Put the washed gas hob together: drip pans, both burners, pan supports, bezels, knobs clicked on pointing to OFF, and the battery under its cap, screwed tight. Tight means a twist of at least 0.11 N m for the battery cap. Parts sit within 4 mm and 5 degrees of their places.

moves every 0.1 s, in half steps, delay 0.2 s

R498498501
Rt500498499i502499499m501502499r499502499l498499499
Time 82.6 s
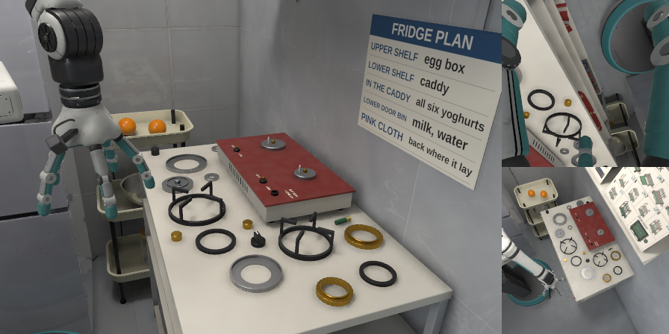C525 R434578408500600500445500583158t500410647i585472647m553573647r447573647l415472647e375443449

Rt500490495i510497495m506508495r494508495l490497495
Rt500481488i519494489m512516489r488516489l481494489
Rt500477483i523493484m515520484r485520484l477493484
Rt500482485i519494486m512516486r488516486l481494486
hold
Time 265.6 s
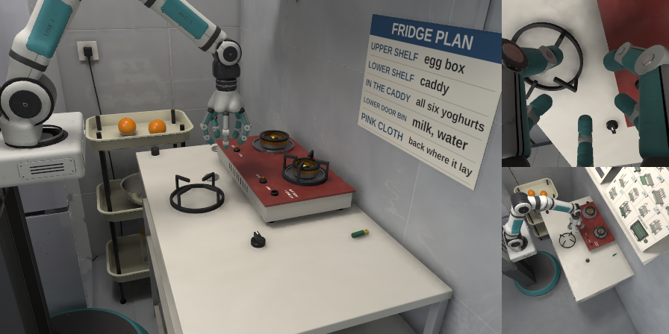C525 R483605538500600499561500421072t500454647i538488647m524533647r473536647l457486647e403486511

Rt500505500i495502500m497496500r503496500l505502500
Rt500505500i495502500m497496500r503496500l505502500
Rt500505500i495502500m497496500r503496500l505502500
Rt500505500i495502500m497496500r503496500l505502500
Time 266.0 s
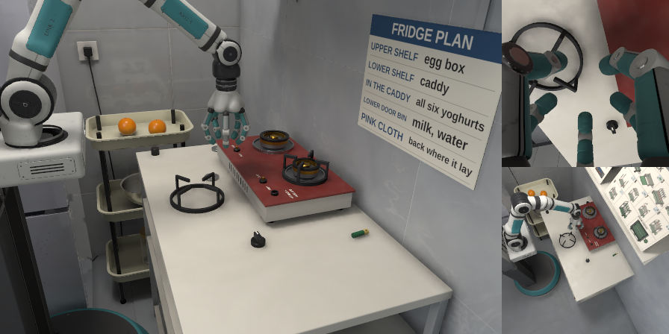C525 R483605538500600499561500421060t500460647i533489647m521528647r477532647l463488647e403486511

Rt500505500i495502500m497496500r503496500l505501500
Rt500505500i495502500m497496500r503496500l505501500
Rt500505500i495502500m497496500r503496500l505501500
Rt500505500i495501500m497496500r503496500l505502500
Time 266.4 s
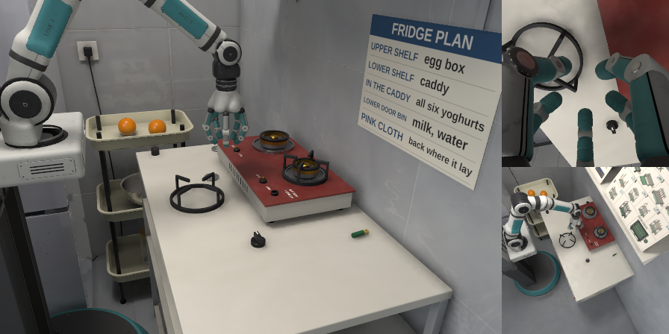C525 R483605538500600499561500421049t500466646i527491647m517524647r480527647l468489647e403486511

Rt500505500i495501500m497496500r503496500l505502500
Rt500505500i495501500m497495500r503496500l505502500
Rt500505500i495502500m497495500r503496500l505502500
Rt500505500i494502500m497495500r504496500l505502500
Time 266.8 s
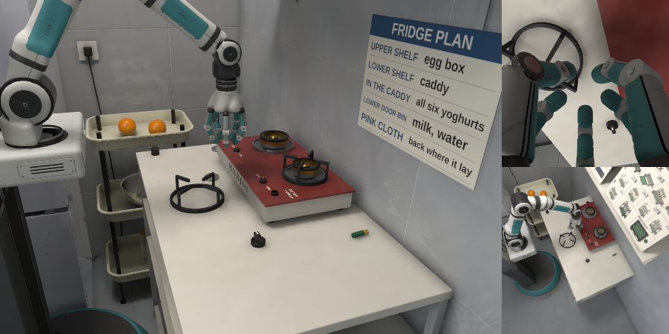C525 R483605538500600499561500421037t500472646i522493647m514519647r483523647l474491647e403486511

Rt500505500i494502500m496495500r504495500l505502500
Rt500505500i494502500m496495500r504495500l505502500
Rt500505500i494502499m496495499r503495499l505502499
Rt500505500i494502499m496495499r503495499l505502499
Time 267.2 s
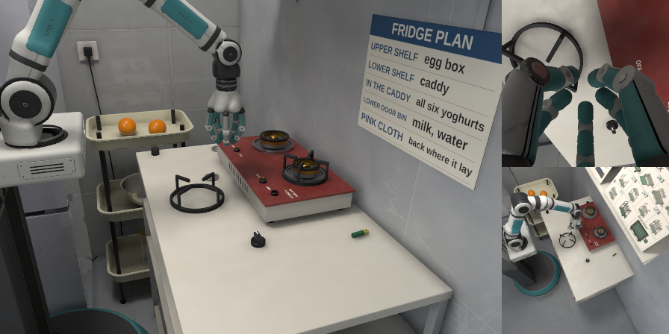C525 R483605538500600499561500421025t500478647i515495647m510514647r487518647l479493647e403486511

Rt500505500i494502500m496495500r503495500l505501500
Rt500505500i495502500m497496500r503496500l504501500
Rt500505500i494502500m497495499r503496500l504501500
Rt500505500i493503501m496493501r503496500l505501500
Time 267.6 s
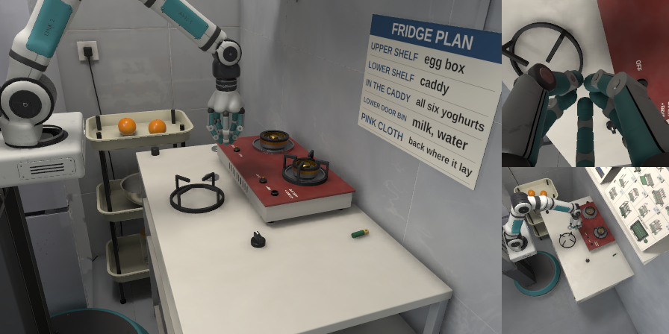C525 R483605538500600499561500421013t500484647i510496648m506510648r491513647l484495647e403486511

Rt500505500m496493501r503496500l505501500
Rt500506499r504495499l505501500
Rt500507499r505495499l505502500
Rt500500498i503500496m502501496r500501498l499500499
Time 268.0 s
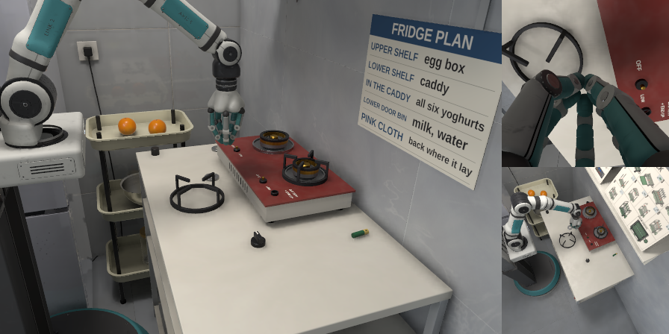C525 R483605538500600499561500421008t500487648i508497651m505509651r492510648l488496647e403486511

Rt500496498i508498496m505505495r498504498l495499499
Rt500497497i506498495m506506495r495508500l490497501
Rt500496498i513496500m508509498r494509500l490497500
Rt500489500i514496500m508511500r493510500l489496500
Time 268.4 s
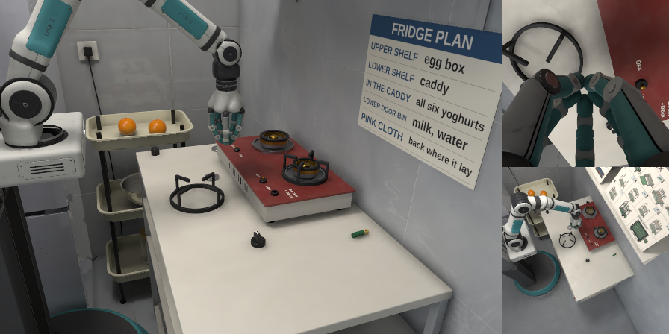C525 R483605538500600499561500421013t500485646i512496647m508511647r491512647l485495647e403486511

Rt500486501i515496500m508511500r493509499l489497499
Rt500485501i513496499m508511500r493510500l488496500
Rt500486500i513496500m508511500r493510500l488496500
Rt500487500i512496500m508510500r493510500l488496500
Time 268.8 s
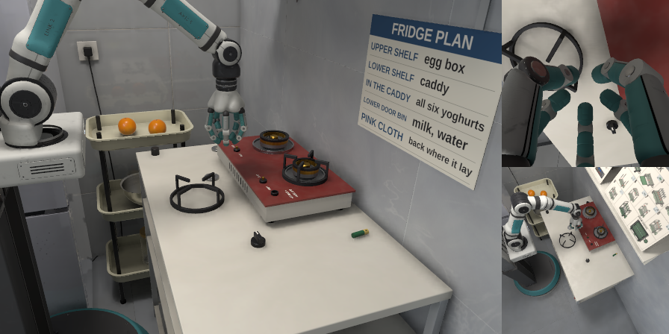C525 R483605538500600499561500421041t500472647i527491646m517523646r483523646l473491647e403486511

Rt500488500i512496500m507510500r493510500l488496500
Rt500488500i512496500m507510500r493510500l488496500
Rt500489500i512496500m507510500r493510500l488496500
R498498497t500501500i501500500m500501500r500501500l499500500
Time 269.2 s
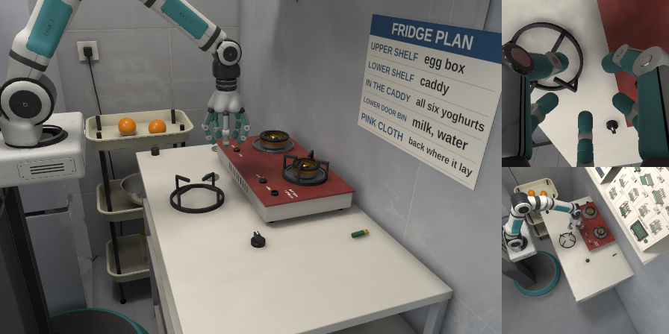C525 R483605538500600499561500421070t500456647i541487647m525535646r475535647l459487647e403486511

R495498496t500501500i501500500m500501500r499501500l499500500
R494498494t500498500i502499500m501502500r498502500l498499500
R489500493500502500500t500491500i507497500m505506500r495506500l493498500
R484500489500504500500t500489500i510497500m507508500r494508500l490497500
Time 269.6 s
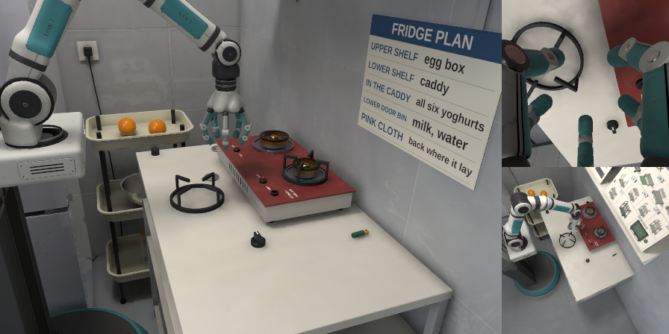C525 R483605538500600499561500421078t500454647i545486647m527538647r472538647l455485647e403485510

R479500485502504499500t500489500i511496500m507509500r493509500l489496500
R473500484502504499500t500489500i511496500m507510500r493510500l489496500
R469502481500506500500t500488500i511496500m507510500r493510500l489496500
R467506478500506500500t500488500i512496500m507510500r493510500l489496500
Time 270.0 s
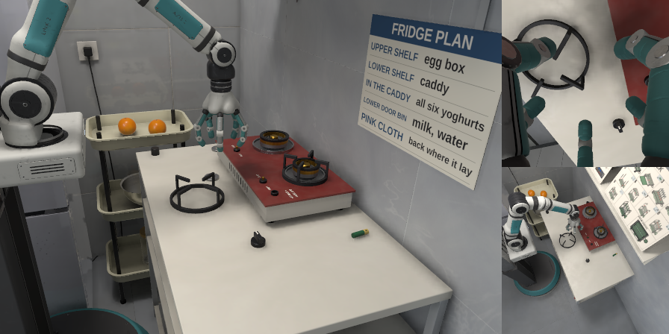C525 R478605535500600500558500419103t500440647i556482647m535548647r465548647l443481647e400483509

R465510477500506500500t500488500i512496500m507510500r493510500l488496500
R466514479500506500500t500489500i512496500m507510500r493510500l488496500
R467518481500506500500t500489500i511497500m507510500r493510500l488497500
R469522481t500489500i511497500m507509500r493509500l489497500
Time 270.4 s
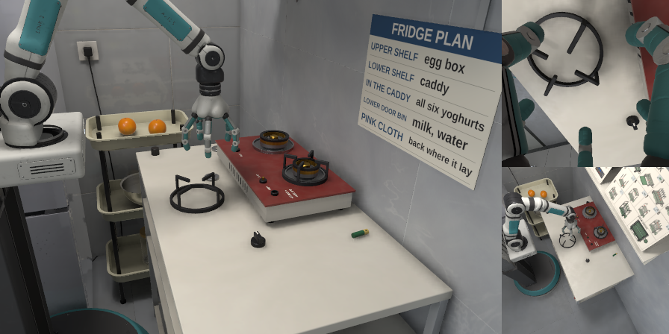C525 R471608531500600500555500416132t500425647i570477647m543560647r457560647l430477647e395481507

R473526484500504500500t500489500i511497500m507509500r493509500l489497500
R476530484500504500500t500489498i511496498m507509498r494509498l490496498
R480532487500504500500t500489496i510497496m506509496r494509496l490497496
R484534489t500493497
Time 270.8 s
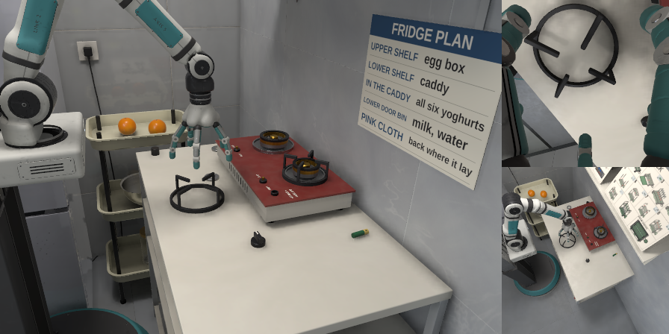C525 R465614528500600500552500414158t500411647i585473647m552572647r448572647l415473647e394481506

R487536491500502500500
R489536493i502499499l498499499
R492532495
R495526496502502499500
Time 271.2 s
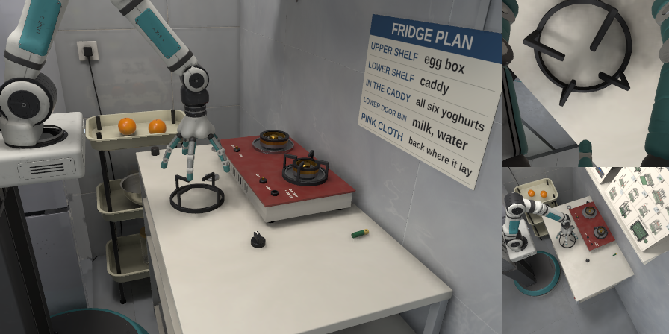C525 R462622526500600500550500414158t500404643i591471643m556578643r444578643l409471644e398483507

R498520497
R498514497
R499508498
R499504498
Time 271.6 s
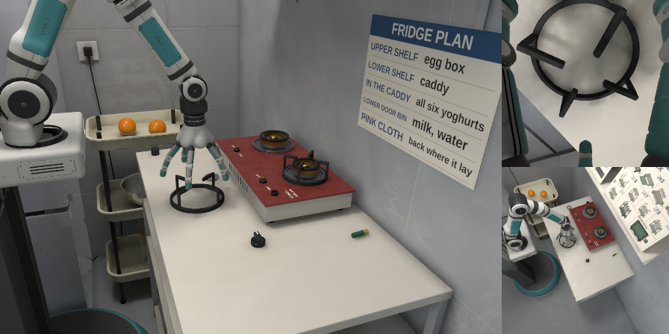C525 R462627526500600500549500413158t500404643i591470643m556578643r444578643l409470643e401484508

R499502498
hold
hold
R497510499500498500500
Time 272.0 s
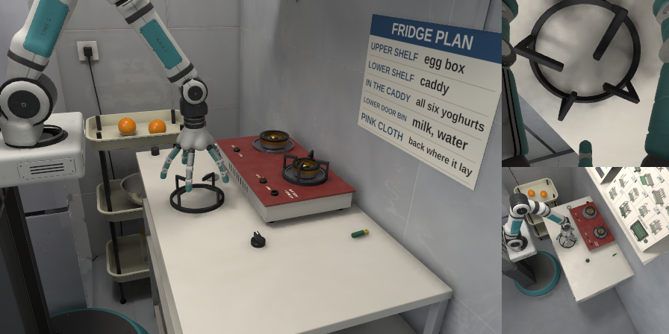C525 R462628526500600500549500413158t500404643i591470643m556578643r444578643l409470643e402485508

R497526499
R497550499
R497566499
R499558498
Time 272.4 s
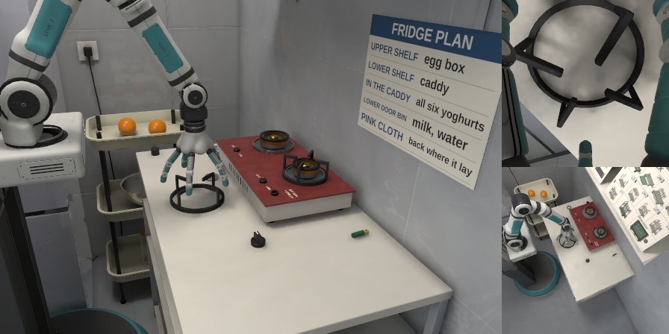C525 R462634526500600500550500414158t500404643i591470643m556578643r444578643l409470643e407487510

R499542498500500500500
R498530497
R499522498t500503502i498501501r501499501l503501502
R499512498t500507503i495501503m498497502r503496503l506502503
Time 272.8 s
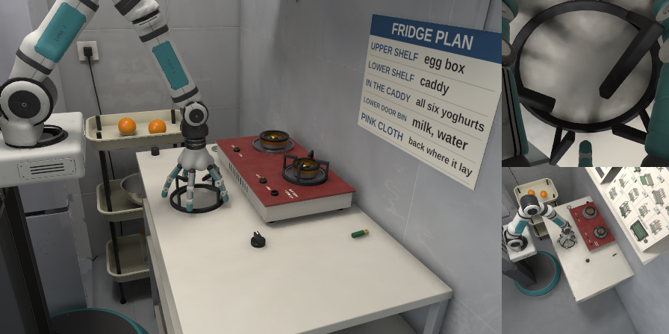C525 R462645526500600500550500414158t500404643i591470643m556578643r444578643l409470643e415493512

Rt500506503i495501503l506502503
Rr503496503l506502502
Ri495501502m498497502r503495502l505502501
Ri495501501r503495501l499500500
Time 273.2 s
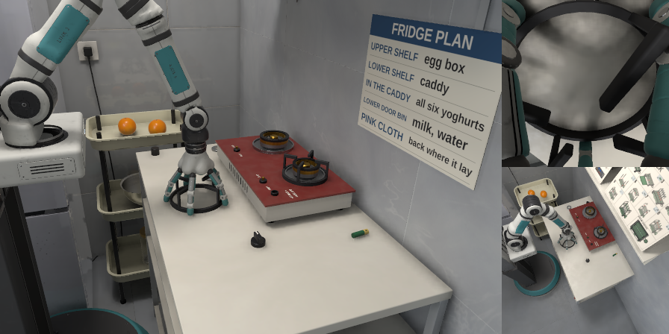C525 R462647526500600500550500413158t500410646i588472645m555575645r446574646l414472646e417494513

R499500498t500502500i495501501m498498502r502497500
Rt500497498i495501500m498498501r500501500
Ri499500501m497497501
Rm497497501
Rt500499500i500500501m496496500r500499501
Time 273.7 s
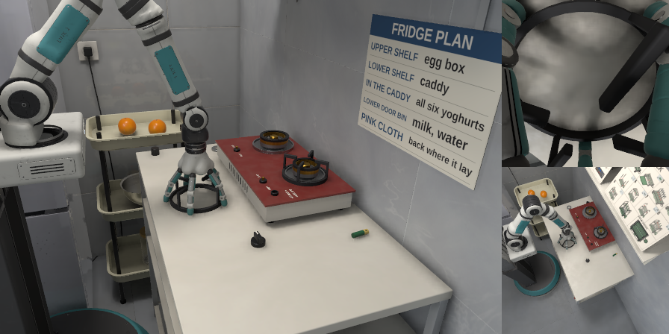C525 R462647526500600500550500414158t500408645i584473646m553572646r447574646l412472646e417494513

Rt500504502i498500501m499499501r500499500l503501501
Rt500514505i484505504m491488504r509488504l517505505
Rt500523506i470510505m483476506r517476506l531510507
Rt500528506i461512505m476467505r523469507l539513507
Rt500527505r522469506
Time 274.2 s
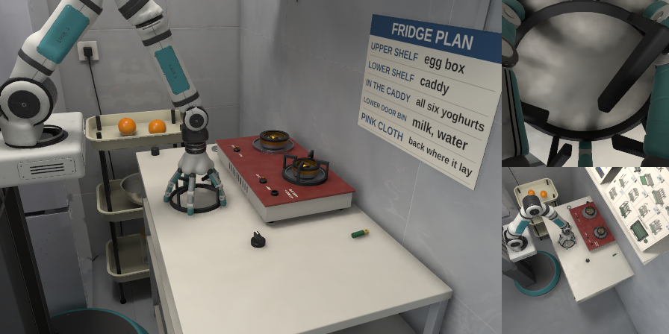C525 R462647526500600500550500414158t500411647i582474647m551570647r448571647l415473646e417494513

Rl538512506
hold
Rl538511506
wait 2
R499482498
R500462500
R505430504
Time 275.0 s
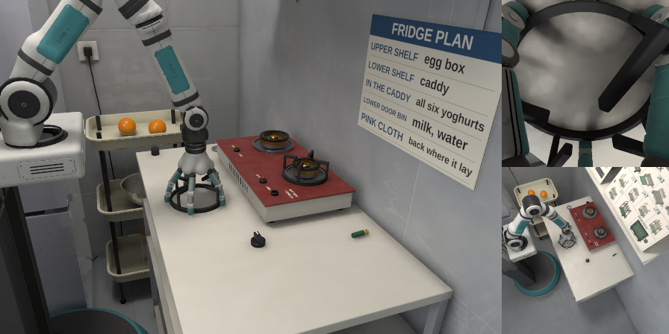C525 R462646526500600500550500414158t500412647i582474647m550569647r448571647l415473647e416493512

R507402507
R515392517500498500500
R524398527
R537408540500498500500
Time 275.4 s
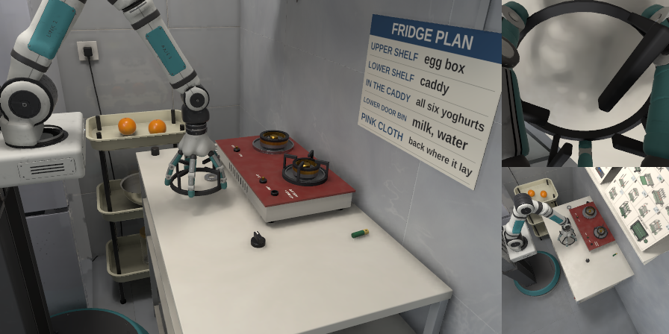C525 R464627529500600500551500414158t500412647i582474647m550569647r448571647l415473647e403485509

R546416551500496500500
R555432562
R561448568500496500500
R565464573t500526505r523470506
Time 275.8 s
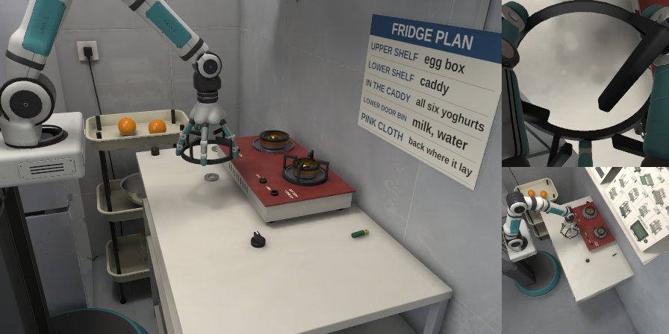C525 R474609540500600500552500415158t500412647i582474647m550569647r448571647l415473647e399484511

R567476576502496499500
R568486578502494499500
R571494579502494499500
R571498579502496499500
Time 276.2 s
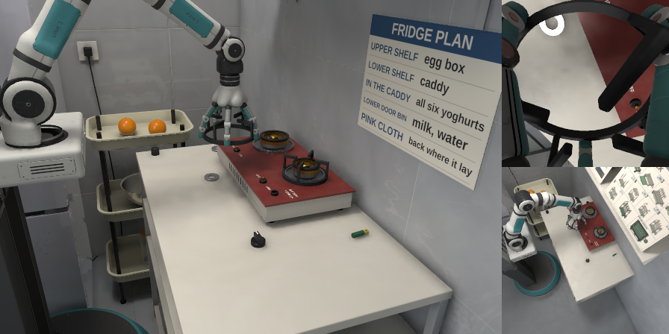C525 R489604557500600499556500417158t500412647i582474647m550569647r448571647l415473647e410491519

R569500577502496499500
R569506577502496499500
R568512575502496499500
R564522571502494499500
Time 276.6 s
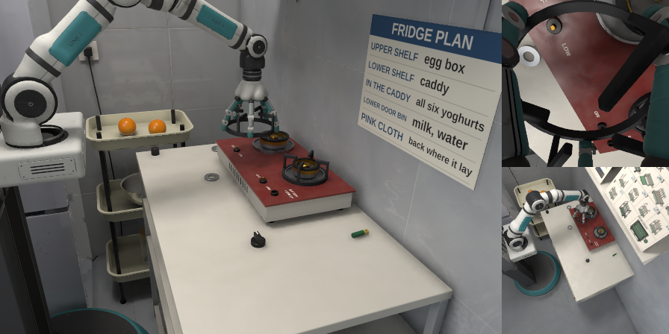C525 R506606575499600499558500419158t500412647i582474647m550569647r448571647l415473647e423505529

R560532566
R551550555501496497500
R539568544
R523562526
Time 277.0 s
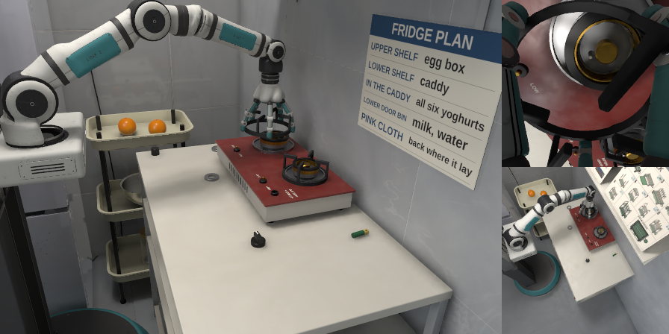C525 R519614590499600499561500421158t500412647i582474647m550569647r449571647l415473647e434528539

R511542510
R504518500
hold
R498494497502500499500
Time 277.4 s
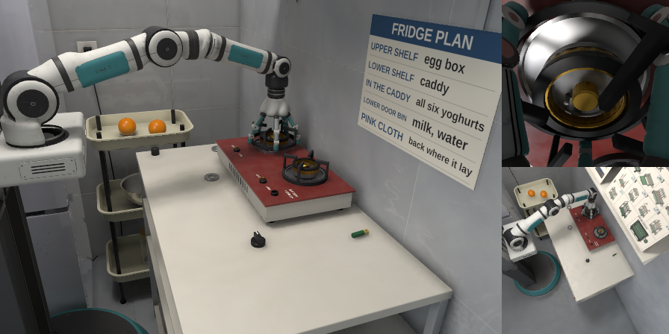C525 R523626594500600499561500421158t500412647i582474647m550569647r449571647l415473647e438540542

R498494497
hold
R498500497
R498504497i462512504m476469504
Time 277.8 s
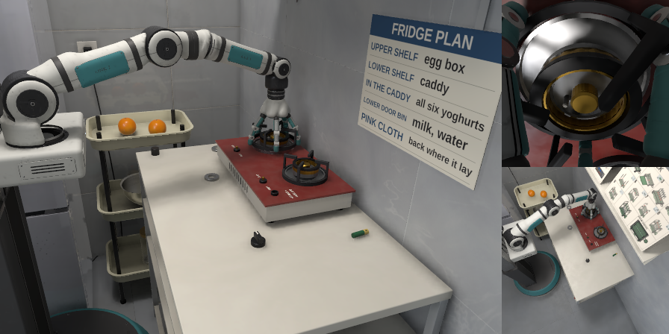C525 R523626594500600500561500421158t500412647i582474647m550569647r449571647l415473647e438539542

R498506497500498500500
R498506497
R498506497
R498506497
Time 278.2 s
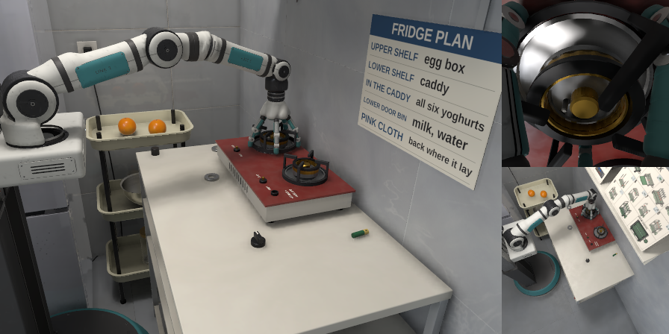C525 R523628594500600500562500422158t500412647i582474647m550569647r448571647l415473647e438540542

R498504497
hold
hold
R498500497t500520505i469510505m480474505r520476506l528507507
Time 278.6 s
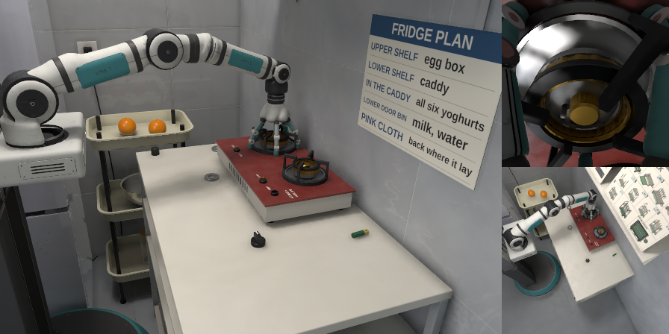C525 R523629594500600500562500422158t500412647i582474647m550569647r448571647l415473647e438541542

Rt500518504i482505505m484478505r517479506l524506506
Rt500510503i502499500m491488504r510488504l501499501
Rt500502501i514495494m499499501r502498501l488495494
Rt500499500i522493489m502503500r499502500l480493489
Ri520493489m502503499
Ri513496492l487496491
Ri511496491l490497492
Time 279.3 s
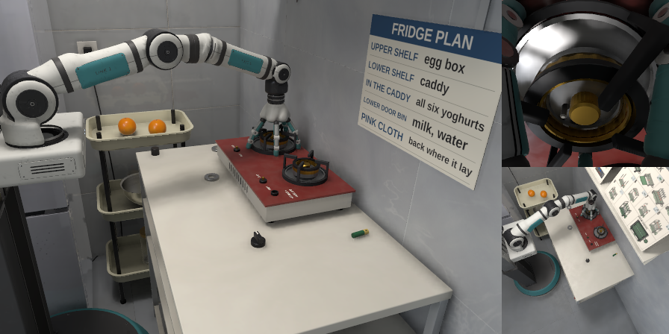C525 R523630594500600500562500422158t500409646i598468641m552572647r447573647l401468640e438541542

Ri509497492m500501500l492498493
R498496497m498498500
R498490497m496495500l497499497
R499482498m494492500
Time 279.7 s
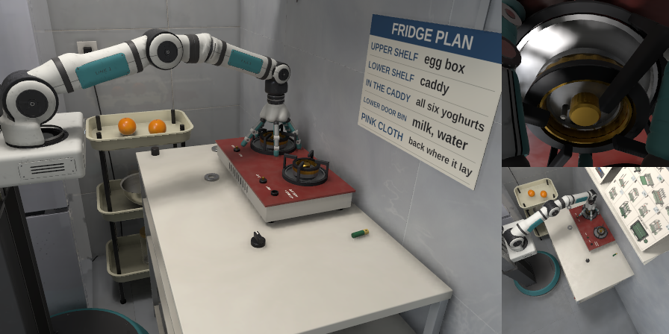C525 R523630594500600500562500422158t500409646i611464631m553573646r447574647l389464631e438541542

R499472498t500506502i500500501m497497502r503495502
R496460498t500517504i495501504m494491504r508488504l504502504
R493452500t500517504i494502505m493491504r509487504l506502505
R489446502500502500500t500514503i493502506m493490503r508489503l506502505
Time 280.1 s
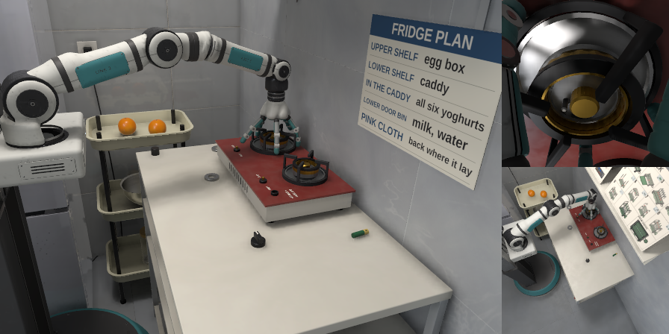C525 R523625594500600500562500422156t500413648i613463629m549568647r448571648l388463629e437538541

R488448503t500491497i505498495m503505498r495506497l497499497
R493466500t500491496m504505497r495507496
Rt500495496m502502497r497504496
R499498498t500505498m497496498r503496498
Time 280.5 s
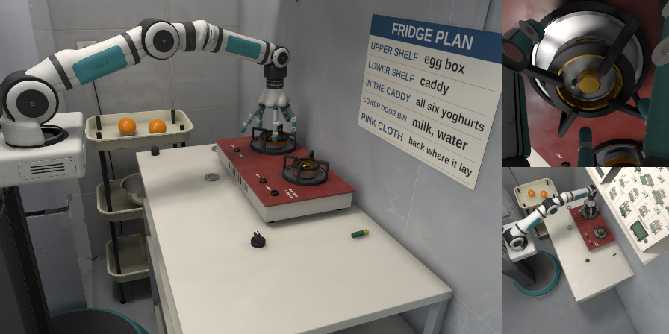C525 R521615595500600500561500421139t500422650i606465636m545562649r454564650l391465632e436533541

R498498497t500509499m495493499r505493499
Rt500510499i504499496m494492499r506492499
Rt500510500m494492500r506492500
Rm493491500r507491500
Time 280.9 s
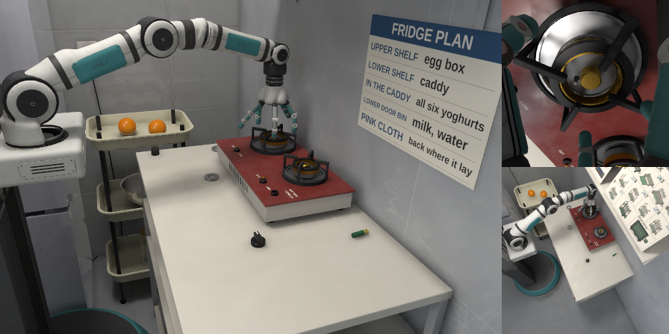C525 R521614594500600500561500421132t500426647i609464633m543559647r455561647l388464629e435533541

Rt500505500m493491500r507491500
Rt500505500m493491500r507491500
Rt500506500m493491500r507491500
Rt500508500m493490500r507491500
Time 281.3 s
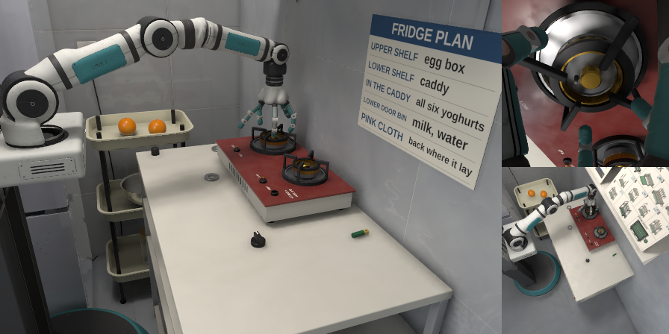C525 R521614594500600500561500421109t500435646i609464633m535548647r463551647l388464629e435533541

Rt500508500m493490499r507490500
Rt500508500m493490494r507490498
Rt500509500m493490491r507490494
Rt500510500m496495494r507490491
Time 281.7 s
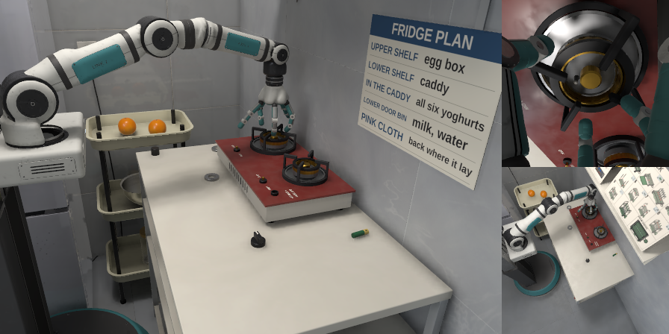C525 R521614594500600500561500421085t500443647i609464633m527537646r471540647l388464629e435533541

Rt500511498m497497495r504495494
Rt500511494m499499498r502497496
Rt500509493m499499499r500499499
Rt500508500i502500498m496494497r505493496l503501503
